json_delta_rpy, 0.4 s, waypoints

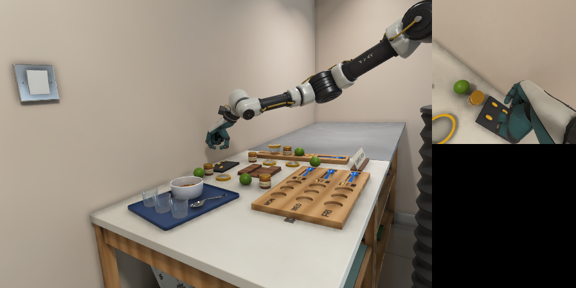R 357 -758 86, 0 0 -100, 39 -92 0, 9, tips 17 30 106, 18 65 107, 6 43 74, -9 40 66, -22 39 59. Base. Camera 937 151 316, -52 -83 -18, -84 54 -7

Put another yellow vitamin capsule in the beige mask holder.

{"arm": {"position": {"x": -5.5, "y": 1.3, "z": -76.8}, "rotation": {"roll": 0.1, "pitch": 0.0, "yaw": 1.0}, "thumb": {"thumb_x": 0.1, "thumb_y": 0.4, "thumb_z": 0.6}, "index": {"index_x": -0.5, "index_y": -0.2, "index_z": -0.2}, "middle": {"middle_x": 0.0, "middle_y": 0.1, "middle_z": -0.4}, "ring": {"ring_x": 0.0, "ring_y": 0.3, "ring_z": -0.3}, "little": {"little_x": 0.2, "little_y": 0.2, "little_z": -0.4}}, "base": {"forward": -0.2, "left": -0.1, "turn_left": 0.0}}
